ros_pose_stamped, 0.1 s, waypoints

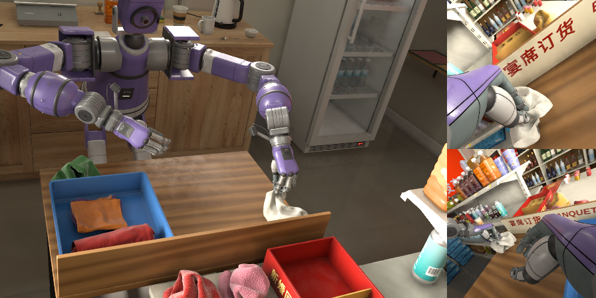R 531 -10 221, -18 86 -47, 98 20 0, 27, tips 15 26 125, 21 68 125, 4 68 125, -13 68 122. L 689 325 104, 6 0 -100, -100 1 -6, 0, tips 13 -36 125, 18 -50 125, 4 -48 125, -12 -47 122. Base. Camera 1634 -404 927, -75 41 -52, 39 91 16
right_pose: {position: {x: 0.5305, y: -0.0098, z: 0.2213}, orientation: {x: -0.543, y: -0.664, z: -0.325, w: 0.398}}
right_gripper: {position: 0.0270}
right_thumb: {thumb_x: 0.0149, thumb_y: 0.0257, thumb_z: 0.1248}
right_index: {index_x: 0.0209, index_y: 0.0677, index_z: 0.1254}
right_middle: {middle_x: 0.0041, middle_y: 0.0679, middle_z: 0.1250}
right_ring: {ring_x: -0.0126, ring_y: 0.0683, ring_z: 0.1215}
left_pose: {position: {x: 0.6893, y: 0.3246, z: 0.1042}, orientation: {x: -0.703, y: 0.710, z: -0.020, w: 0.022}}
left_gripper: {position: 0.0000}
left_thumb: {thumb_x: 0.0133, thumb_y: -0.0363, thumb_z: 0.1251}
left_index: {index_x: 0.0184, index_y: -0.0498, index_z: 0.1253}
left_middle: {middle_x: 0.0038, middle_y: -0.0481, middle_z: 0.1255}
left_ring: {ring_x: -0.0124, ring_y: -0.0470, ring_z: 0.1217}
base: {forward: 0.0000, left: 0.0000, turn_left: 0.000}

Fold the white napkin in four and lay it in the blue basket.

right_pose: {position: {x: 0.5305, y: -0.0100, z: 0.2218}, orientation: {x: -0.543, y: -0.665, z: -0.324, w: 0.398}}
right_thumb: {thumb_x: 0.0150, thumb_y: 0.0257, thumb_z: 0.1248}
right_index: {index_x: 0.0209, index_y: 0.0671, index_z: 0.1254}
right_middle: {middle_x: 0.0041, middle_y: 0.0673, middle_z: 0.1250}
right_ring: {ring_x: -0.0126, ring_y: 0.0689, ring_z: 0.1215}
left_pose: {position: {x: 0.6837, y: 0.3185, z: 0.1223}, orientation: {x: -0.703, y: 0.711, z: -0.020, w: 0.020}}
left_thumb: {thumb_x: 0.0170, thumb_y: -0.0576, thumb_z: 0.1174}
left_index: {index_x: 0.0192, index_y: -0.0371, index_z: 0.1205}
left_middle: {middle_x: 0.0045, middle_y: -0.0425, middle_z: 0.1225}
left_ring: {ring_x: -0.0124, ring_y: -0.0469, ring_z: 0.1217}
base: {forward: 0.0002, left: -0.0006, turn_left: 0.000}
